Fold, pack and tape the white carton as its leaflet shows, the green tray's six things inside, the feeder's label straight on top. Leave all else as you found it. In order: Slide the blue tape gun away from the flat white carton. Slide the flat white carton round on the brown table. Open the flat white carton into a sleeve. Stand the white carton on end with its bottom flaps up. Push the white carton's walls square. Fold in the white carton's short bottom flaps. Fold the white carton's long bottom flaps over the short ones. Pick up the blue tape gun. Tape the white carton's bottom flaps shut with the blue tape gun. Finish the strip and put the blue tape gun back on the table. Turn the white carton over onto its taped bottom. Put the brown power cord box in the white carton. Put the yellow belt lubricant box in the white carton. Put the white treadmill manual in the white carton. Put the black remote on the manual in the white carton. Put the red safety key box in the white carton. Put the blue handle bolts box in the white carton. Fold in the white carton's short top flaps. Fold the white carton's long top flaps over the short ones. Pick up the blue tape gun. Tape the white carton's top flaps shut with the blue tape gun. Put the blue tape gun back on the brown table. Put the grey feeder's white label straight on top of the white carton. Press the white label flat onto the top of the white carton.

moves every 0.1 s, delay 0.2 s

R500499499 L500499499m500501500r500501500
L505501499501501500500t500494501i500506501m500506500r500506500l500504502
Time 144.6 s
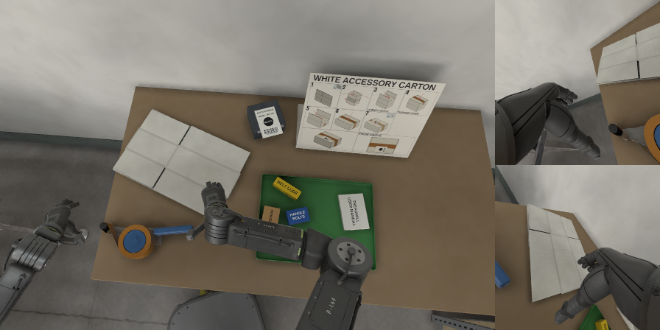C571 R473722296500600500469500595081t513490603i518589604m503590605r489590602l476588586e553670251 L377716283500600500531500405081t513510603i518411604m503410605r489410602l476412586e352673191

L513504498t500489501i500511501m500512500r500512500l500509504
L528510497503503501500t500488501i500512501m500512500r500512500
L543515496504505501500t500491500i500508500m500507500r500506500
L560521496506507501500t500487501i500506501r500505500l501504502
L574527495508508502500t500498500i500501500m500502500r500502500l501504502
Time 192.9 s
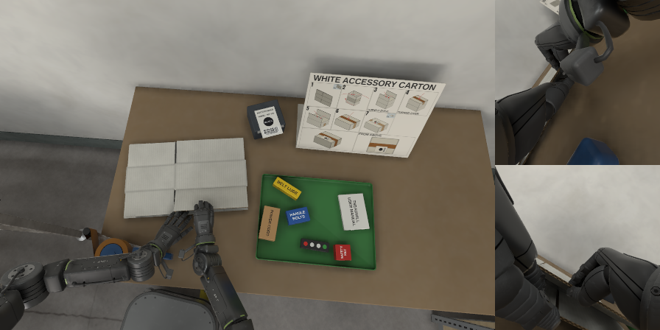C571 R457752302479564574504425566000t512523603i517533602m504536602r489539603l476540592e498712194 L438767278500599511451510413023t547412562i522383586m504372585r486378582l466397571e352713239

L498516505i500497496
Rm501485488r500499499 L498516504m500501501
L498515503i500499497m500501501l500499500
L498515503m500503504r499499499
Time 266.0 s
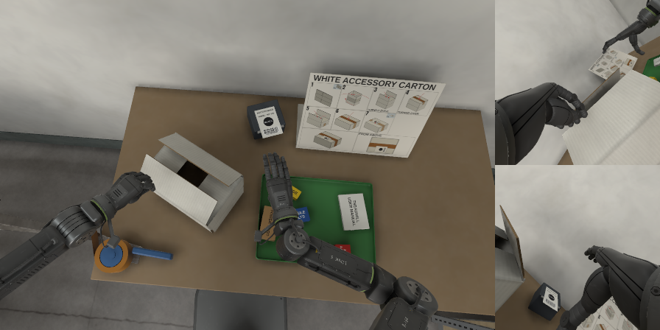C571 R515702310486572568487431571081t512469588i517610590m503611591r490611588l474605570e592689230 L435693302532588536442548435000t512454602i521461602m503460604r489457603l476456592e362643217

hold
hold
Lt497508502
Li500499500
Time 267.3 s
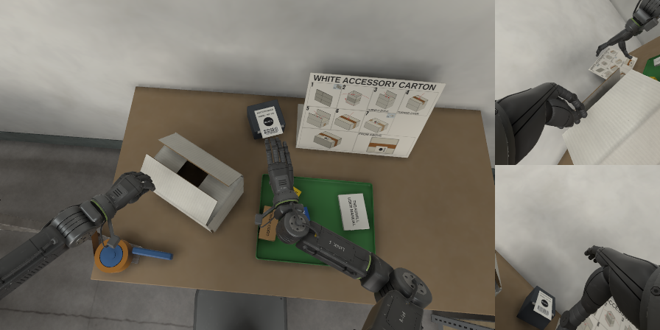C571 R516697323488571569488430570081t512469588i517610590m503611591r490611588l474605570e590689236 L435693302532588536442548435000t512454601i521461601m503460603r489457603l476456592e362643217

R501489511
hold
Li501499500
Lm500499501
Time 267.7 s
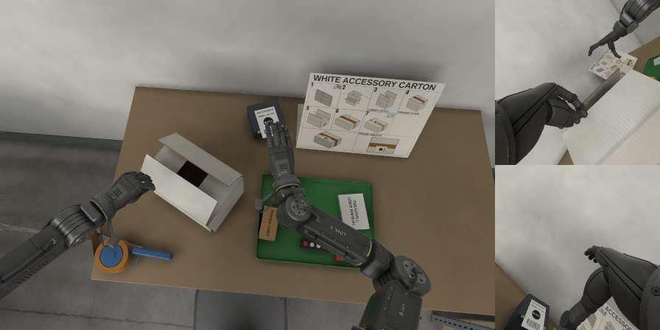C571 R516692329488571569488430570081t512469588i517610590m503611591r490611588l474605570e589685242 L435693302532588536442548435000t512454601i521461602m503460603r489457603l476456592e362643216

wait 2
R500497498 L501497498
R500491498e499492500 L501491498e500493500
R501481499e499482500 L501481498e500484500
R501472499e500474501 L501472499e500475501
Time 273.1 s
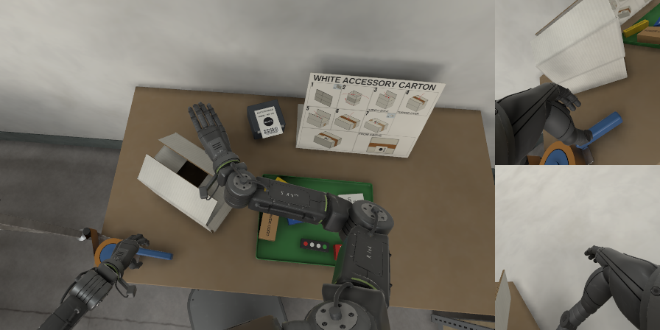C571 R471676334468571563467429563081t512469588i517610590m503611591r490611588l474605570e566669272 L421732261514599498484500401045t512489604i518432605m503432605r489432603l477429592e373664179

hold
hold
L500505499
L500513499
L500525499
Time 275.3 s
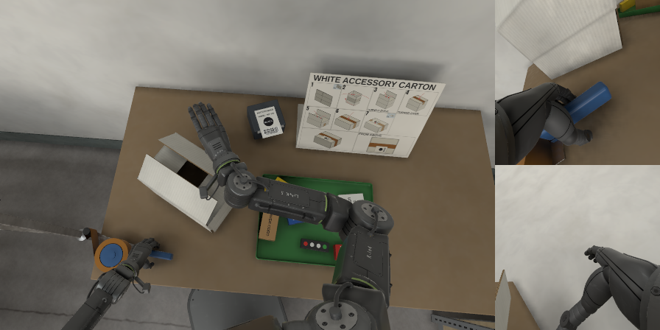C571 R471676334468571563467429563081t512469588i517610590m503611591r490611588l474605570e566669272 L421762261514599498484500401045t512489604i518432605m503432605r489432603l477429592e384677183

Lt506463486i500518495m501517494r501517495l500517499
Lt507463476i500517494m501517492r502517494l503515497
Lt506464474i499516493m501515491r502516492l504515496
L500499499t505471468i498516492m500514490r502514491l505514495
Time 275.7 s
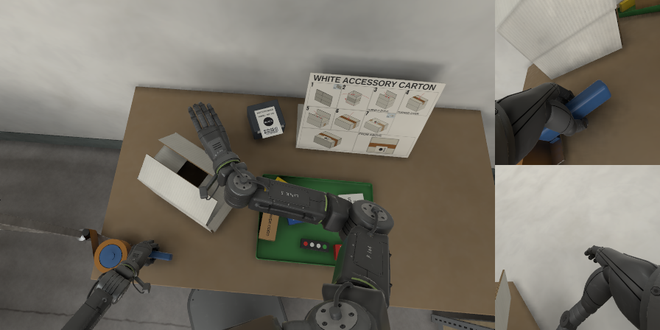C571 R471676334468571563467429563081t512469588i517610590m503611591r490611588l474605570e566669272 L421762261514599498483500401003t516464601i519449602m504449601r489450599l475445593e384677183

Lt505475467i498516492m500513489r502514490l505513494
Lt505476466m500511488r502512489l506512493
Lt505480468i501517492m500510487r503511488l506512492
Lt503481472i496517493m501509487r500510487l505511491
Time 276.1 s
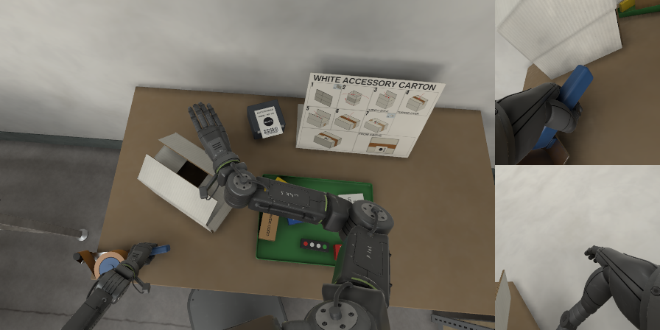C571 R471676334468571563467429563081t512469588i517610590m503611591r490611588l474605570e566669272 L421762261514599497483500401000t519447588i519447602m504466589r492468589l479460588e384677183

Lt503482472m501507486r499509487l504511491
Lt503482473m501506486r497508487
hold
Lm499504488r502505489l504505495
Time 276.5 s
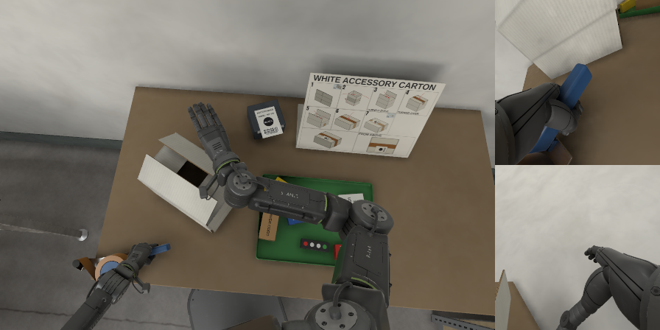C571 R471676334468571563467429563081t512469588i517610590m503611591r490611588l474605570e566669272 L421762261515599498484500401000t520445584i518448601m505474577r492477578l482468582e384677183

Lm498505487l504506494
L500498500m497505486l504506493
Li499517493l504506493
Lr501503492l505506493
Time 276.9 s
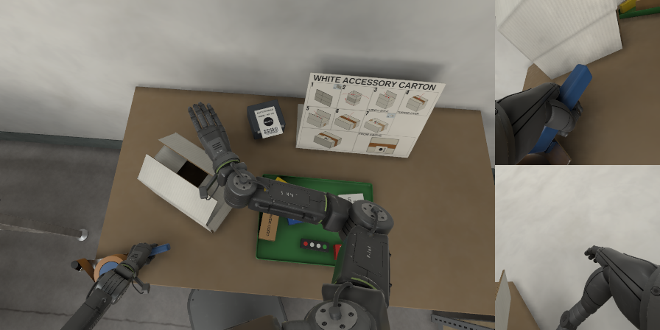C571 R471676334468571563467429563081t512469588i517610590m503611591r490611588l474605570e566669272 L421762261515599498484500401000t519445582i518448601m504474574r493478576l482471579e384677183

Lt504483478
hold
hold
Lt503504507i499515492m501500493r500500494l502502495
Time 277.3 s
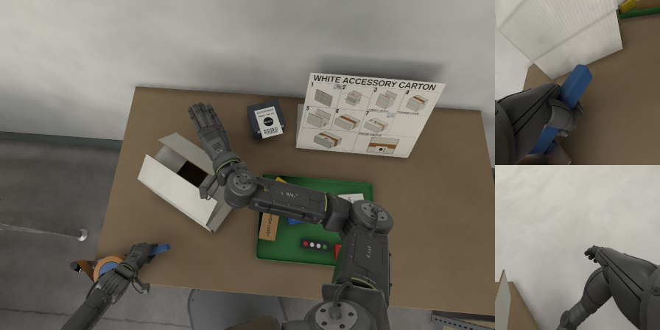C571 R471676334468571563467429563081t512469588i517610590m503611591r490611588l474605570e566669272 L421762261515599498484501401000t520445580i518449601m504475573r493479575l483473577e384676183

Lt510530519r500501493
Lt511531516l502502495
Lt512536513m500500493
Lt515538506i500502499
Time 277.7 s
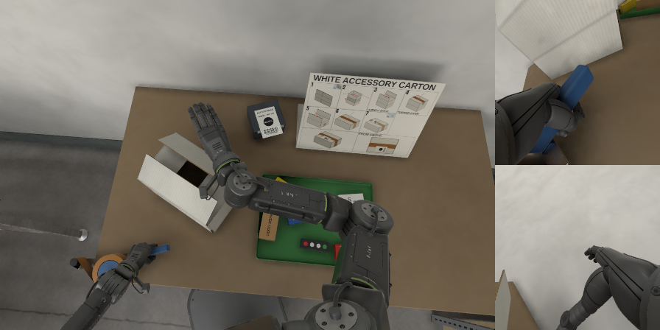C571 R471676334468571563467429563081t512469588i517610590m503611591r490611588l474605570e566669272 L421762261515599498484501401000t524454588i517455598m505476572r493479574l483473575e384677183

Lt515531502i501498502
Lt513524499i501497502m501499493l503503496
Lt512520495m501500493r500501494
Lt512513494i500499501
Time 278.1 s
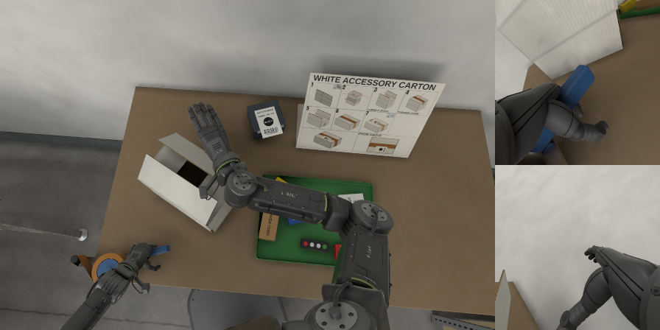C571 R471676334468571563467429563081t512469588i517610590m503611591r490611588l474605570e566669272 L421762261515599498484500401018t542498599i517459596m505477571r493479573l482472575e384676183

Lt511508494
Lt512502494m500500493r500501493
hold
hold
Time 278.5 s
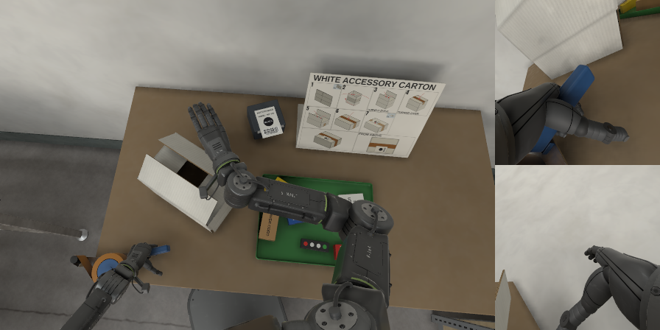C571 R471676334468571563467429563081t512469588i517610590m503611591r490611588l474605570e566669272 L421762261515599498484500401034t556513593i518457597m505477571r493479573l482472575e384676183

hold
Lt483482510i499514490m499499494r500500493l504502493
Lt480473512l505503492
Lt478462512i499511492
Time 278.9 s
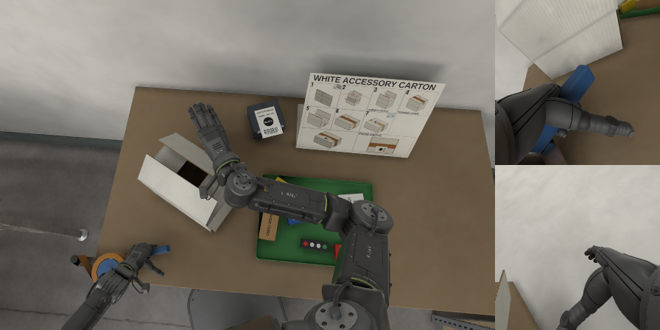C571 R471676334468571563467429563081t512469588i517610590m503611591r490611588l474605570e566669272 L421762261515599498484500401033t562513590i518457597m505477571r493479572l482473575e384676183

Lt479462505i500503499l504504494
Lt485461496i500501500r501500494
Lt490462487
Lt496472484r501501493
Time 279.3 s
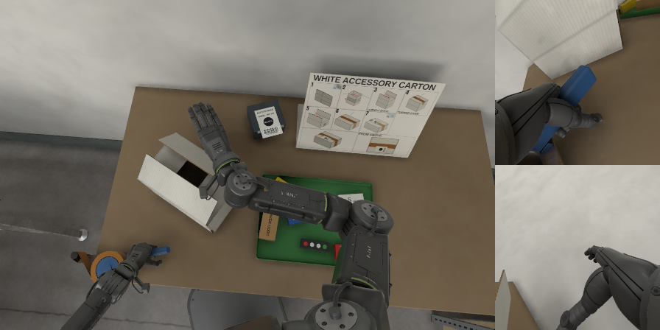C571 R471676334468571563467429563081t512469588i517610590m503611591r490611588l474605570e566669272 L421762261515599498484500401000t535472604i517465592m504477570r492479571l483472573e384676183

Lt498480484m500498494l503504494
Lt496480479i500505497
Lt495478474
Lt495475469i500504498
hold
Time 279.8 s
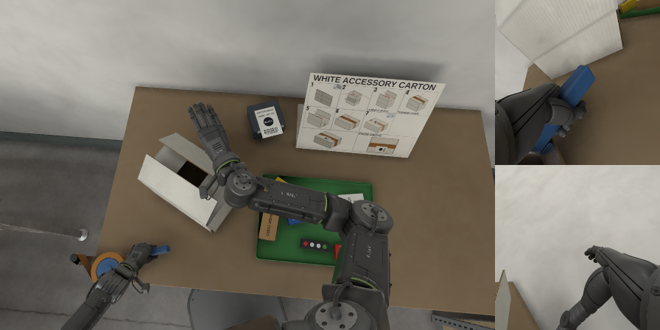C571 R471676334468571563467429563081t512469588i517610590m503611591r490611588l474605570e566669272 L421762261515599498484500401000t529446592i517463593m504476570r493479571l482473573e384676183

Lt499478473
hold
Lt500479475i500506497
Rt515509507i501502499m500501500
Rt540533509i502505497m500503500r499502499
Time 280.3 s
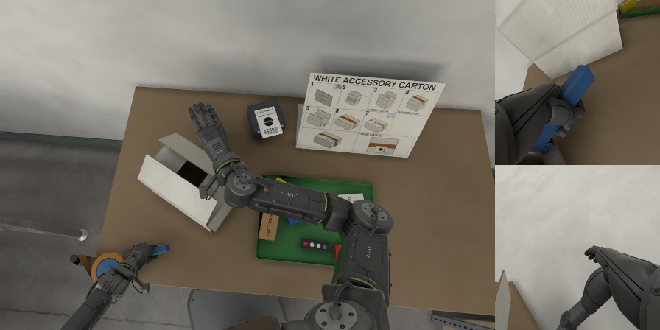C571 R471676334468571563467429563081t512469588i517610590m503611591r490611588l474605570e566669272 L421762261515599498484500401000t527443587i517461594m504476570r493479571l482472573e384676183

Rt555562499i504508494m500512498r498506497l497500500
Rt543585479i504506495m500516495r497507497l495499501
Rt506588465i503505495m500514494r497507497l493500500
Rt481564471i502503497m501506497
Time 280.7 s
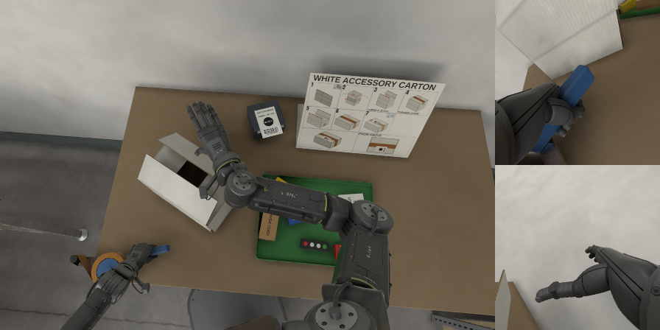C571 R471676334468571563467429563081t560508596i520616586m503619590r488615586l473605571e566669272 L421762261515599498484500401000t527443587i517461594m504476570r493479571l482472573e384676183

Rt477534484r498502498l497500499
Rt485513494r499502498l498501499
Rt492505499l499500500 L500496500
R501498500498499497500r500501499l500499501 L499488502500501500500
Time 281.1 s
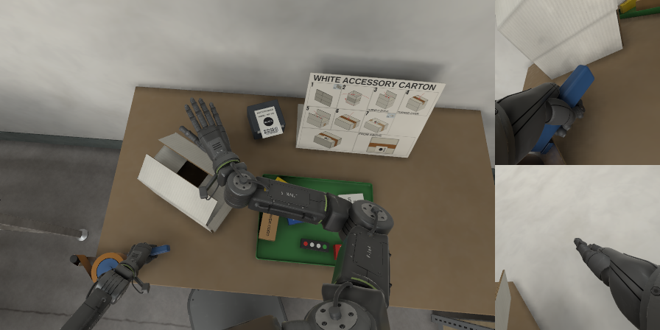C571 R471676334468571563467429563027t552585562i523620582m504628586r485621583l467604571e566669272 L421762261515599498484500401000t527443587i517461594m504476570r493479571l482472573e384676183

R501497502496498493500t497501501l500499501 L496477505500501499500
R501495503494497490500 L493458511500503496500
R501495503493497488500 L489439517500504493500
R501494504490495484500t501500500 L486424521500505491500
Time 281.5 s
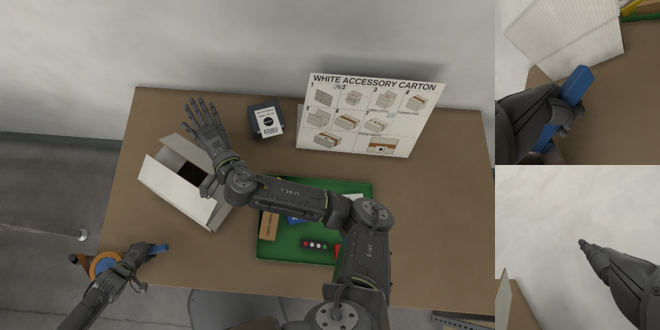C571 R471676334470574561464432564025t547587562i523620582m504628586r485622582l466603572e566668273 L420758262517599498483501401000t527443587i517461594m504476570r493479571l482472573e382675184

R501494504488492481500 L485416523499505490500
R501494503486490478500 L485412524499505489500
R501494502485488478500 L487411526499504488500
R501495499485486478500t499501500 L491411528499503487500
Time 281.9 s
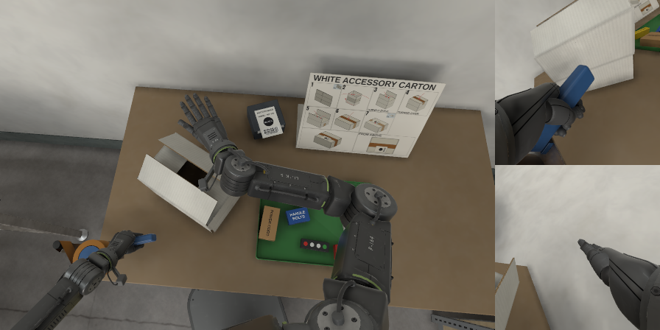C571 R471675336482585549447450568025t548587563i523620582m504628586r485622582l466603571e565659282 L416732270528596498478504403000t527443587i517461594m504476570r493479571l482472573e367658189

R500495497484483480500 L495411531498501485500
R499496494484481482500 L501412533497499484500
R498497492484479484500 L506413536496497482500
R496498491484477486500 L514416537493493479500e498492526
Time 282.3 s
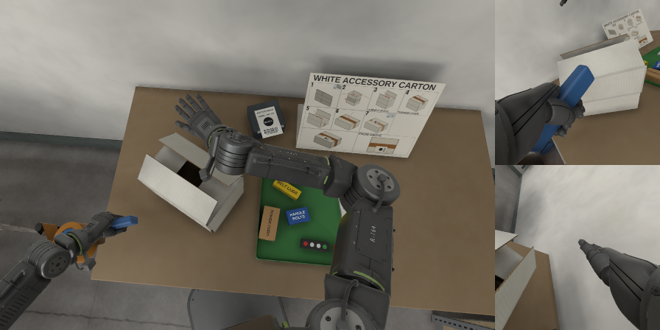C571 R471674335497595532427476564024t547587562i523620582m504628586r485622582l466603571e563649289 L414705280543590496478506403000t527443587i517461594m504476570r493479571l482472573e361646193

R495498489485476489500 L522420537490488476500e500495530
R493498488485475492500 L532427536485482472500e503499534
R491498487486474495500 L540435534481477469500e506503536
R490498487487473498500 L551445531478471466500e509506537
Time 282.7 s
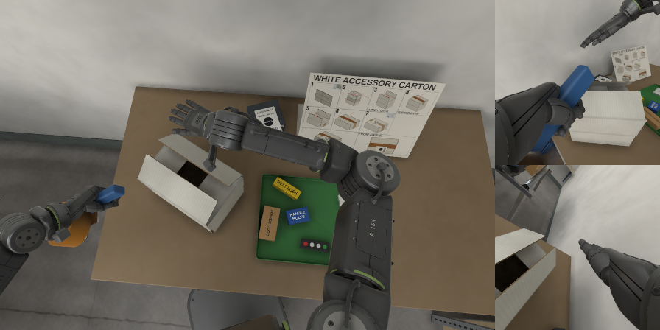C571 R470674332504598518413495548024t547587562i523620582m504628586r485622582l466603571e560644292 L419683290562578494487502401000t527443587i517461594m504476570r493479571l482472573e361644199

R489498487488472502500 L559455526475467465500
R487498487489472505500 L568463521474463464500
R486499488490472509500 L575468516474461464500
R485499490492473512500 L581469512478460465500
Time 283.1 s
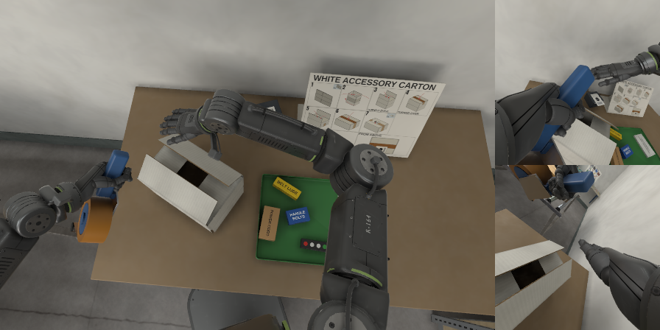C571 R466674328503600505402502520024t547587562i523620582m504628586r485622582l466603571e556642294 L435665300587549502514478403000t527443587i517462594m504476570r493479571l482472573e363646209

R484499491493474514500 L583468509484460467500
R483499492495476517500 L582461507493464471500
R483500494496477519500 L579455505503469475500
R483500496498479521500 L574451503516479483500
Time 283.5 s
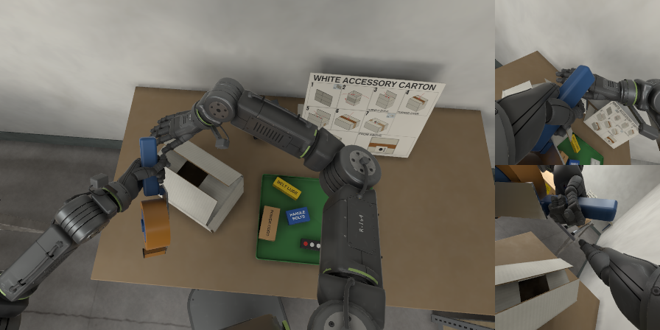C571 R461674325491599495401491491024t547587562i523620582m504628586r485622582l466603571e552644295 L460656306593519531536448423000t527443587i517462594m504476570r493479571l482472573e374659222

R483500497499481522500 L570451501526488491500e585536526
R485501498499484520500 L564459500535497500500e565524516
R487501499500488517500 L558469498540503508500e545514510
R489500500500491514500 L547480497536506511500
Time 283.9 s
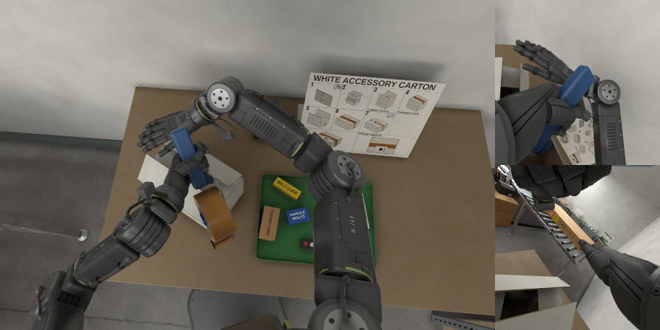C571 R455674324471595488410469470024t547587562i523620582m504628586r485622582l466603571e546650294 L483641308586495551544454422000t527443587i517462594m504476570r493479571l482472573e401674235

R491500500501493512500 L535489496529507511500
R494500499500495508500 L521495496518505508500
R496499498501497505500
hold
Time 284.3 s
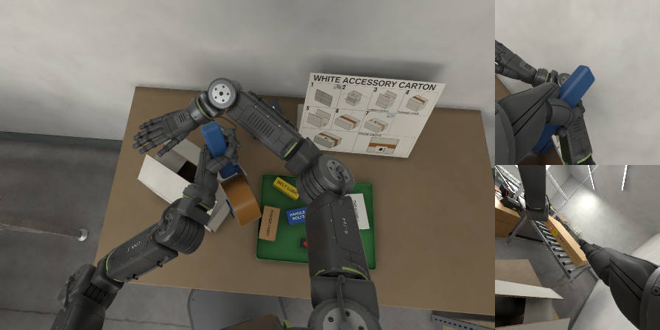C571 R451674324458589484420455461024t547587562i523620582m504628586r485622582l466603571e541653293 L498634308589486543542490410000t527443587i517462594m504476570r493479571l482473572e413678238

hold
hold
hold
R500500499
hold
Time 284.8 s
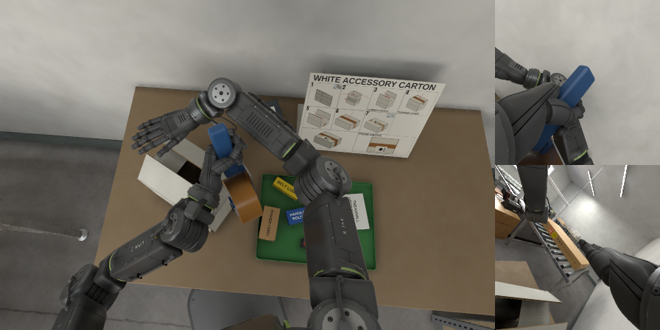C571 R450674324456588484422453459024t547587562i523620582m504628586r485622582l466603571e540654292 L500634308590486541541497409000t527443587i517462594m504476570r493479571l482473572e414678238

hold
L499499498
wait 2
R499501498 L499501498
R499507498e499506501 L499507498e498506502
R500517498e499515501 L500517498e498515502
R500526498e499523501 L500526498e499524501
R500533499e498529500 L500532499e499529498
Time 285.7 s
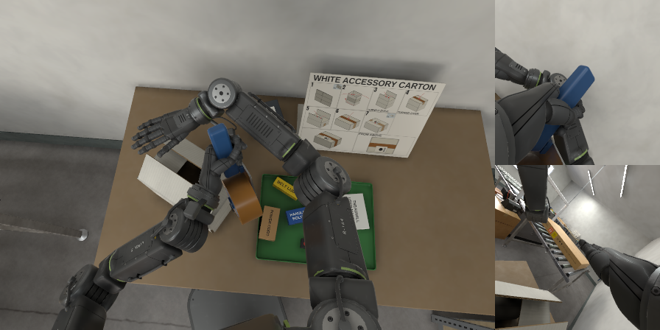C571 R450674324456588484422453459024t547587562i523620582m504628586r485622582l466603571e540655292 L499635308590486541541497409000t527443587i517462594m504476570r493479571l482473572e413678237

R500532499e497530500 L500532499e500530498
R500530498e497529500 L500530498e499528500
R500527498500500500500e498528500 L500527498e499527502
R500524498e499526501 L499523498e498525505
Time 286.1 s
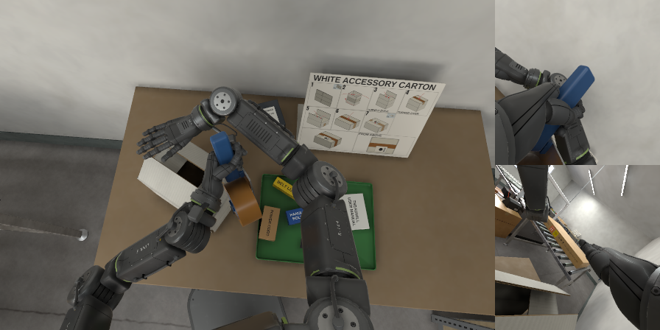C571 R450684324456588483422453459024t547587562i523620582m504628586r485622582l466603571e540663292 L500644308590486541541497409000t527443587i517462594m504476570r493479571l482473572e413687237

R500517498e499521502 L499516498e498519507
hold
hold
hold
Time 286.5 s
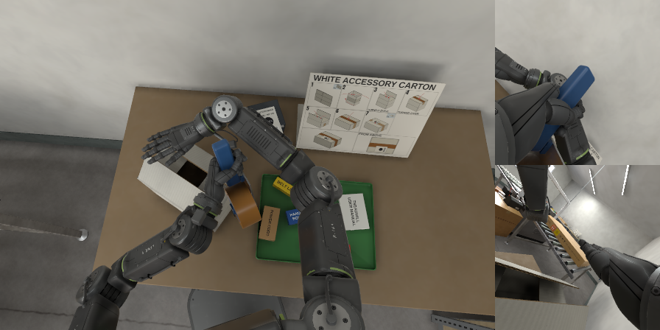C571 R451692324456588483422453459024t547587562i523620582m504628586r485622582l466603571e540671292 L499652307590486541541497409000t527443587i517462594m504476570r493479571l482473572e413695237

R499499498
hold
hold
R500500499 L500499499
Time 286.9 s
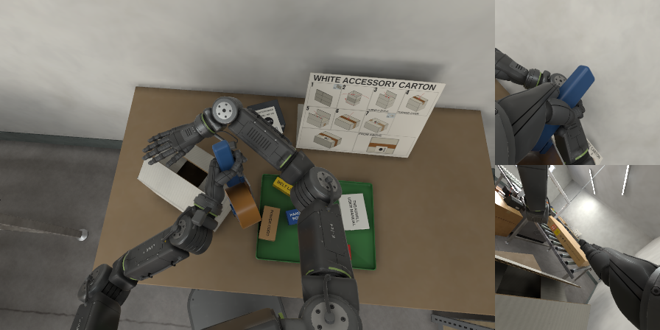C571 R451693324456588483422453459024t547587562i523620582m504628586r485622582l466603571e540673293 L499653307590486541541497409000t527443587i517462594m504476570r493479571l482473572e413697238

R500505498
R501511497 L501499498498500500500
R501517496 L502499497
R501521496 L503499496
R501521496500501500500 L503499496
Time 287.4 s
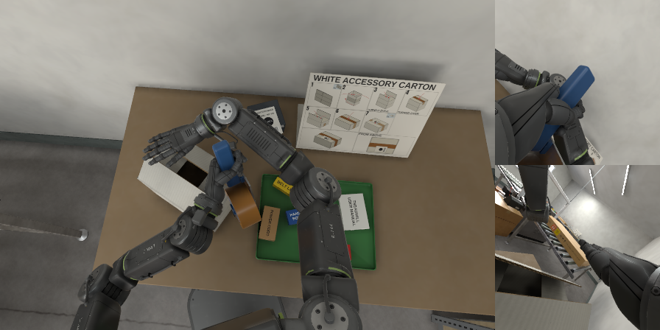C571 R451694324456588483422453459024t547587562i523620582m504628586r485622582l466603571e540673292 L500653307590486541541497409000t527443587i517462594m504476570r493479571l482473572e413697238

R501519497 L503498496
R501513497
hold
hold
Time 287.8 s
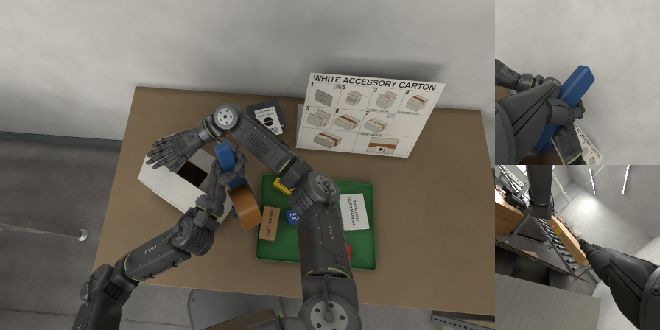C571 R451701323455588483422453460024t547587562i523620582m504628586r485622582l466603571e540676291 L501653307590486541541496409000t527443587i517462594m504476570r493479571l482473572e414697238

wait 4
R499499498
R498499498
hold
hold
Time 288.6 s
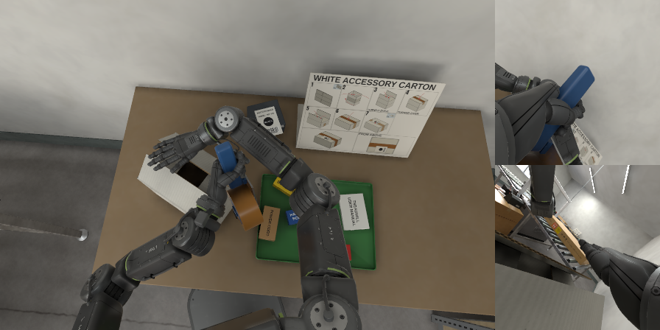C571 R451702323455588484422453460024t547587562i523620582m504628586r485622582l466603571e540677290 L501653307590486541541496409000t527443587i517462594m504476570r493479571l482473572e414697238

hold
hold
R500505498 L498501499499499501500
R500512498501500499500 L497502498500497501500
R500525499502499498500 L494506498501493502500
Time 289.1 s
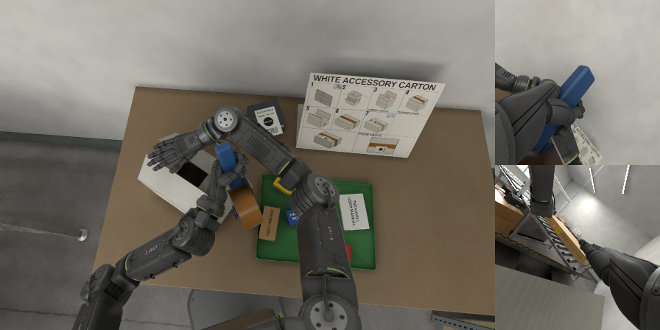C571 R451702323455588484422453460024t547587562i523620582m504628586r485622582l466603571e540677290 L501653307590486541541496409000t527443587i517462594m504476570r493479571l482473572e414697238

R501534500502499496500 L492509497502489502500
R504540503503499493500 L489514498502485502500
R507540506505500491500 L486519497503482503500
R508535508506500489500 L486524498503481503500e517520471
